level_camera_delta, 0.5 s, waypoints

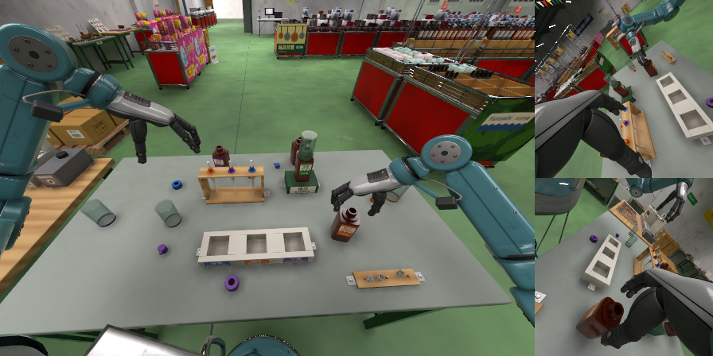R 236 401 287, 0 100 0, -97 0 24, 76, tips 15 1 125, 24 92 126, 6 92 125. L -227 250 338, 0 100 -1, -92 0 -39, 96, tips 15 12 123, 24 -105 124, 6 -106 125. Base. Head 12 45. Camera 1341, 0 70 71, 100 0 0

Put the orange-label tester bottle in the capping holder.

R501550500500500500501t500500500i500500500m500500500 Li500500500m500500500 B500500500
